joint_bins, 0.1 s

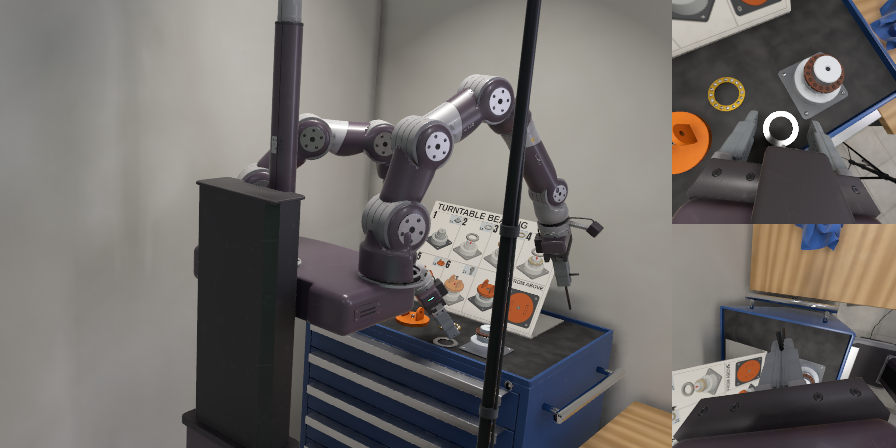R joints 20 16 30 94 1 17 -128, 499 -348 215, 35 -12 -93, -90 -32 -30, 4. L joints -38 40 39 93 0 -28 0, 428 -100 46, 46 -36 -81, -62 -78 0, 72. Torso joints 914. Base. Camera -1048 -1006 701, 73 64 -24, 67 -74 6

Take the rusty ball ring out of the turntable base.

128 128 128 128 128 128 128 0 125 122 125 130 137 135 125 228 128 128 128 128
